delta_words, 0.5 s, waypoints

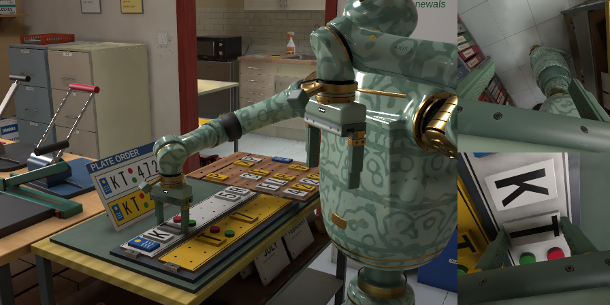R -159 583 1280, -1 100 -1, -84 0 54, 75. L 173 272 817, 0 100 0, -39 0 92, 110. Base. Camera 629, 0 28 96, 100 1 0

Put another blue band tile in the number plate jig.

R up 1 tipaway 0 open 13 L left 1 B500500500
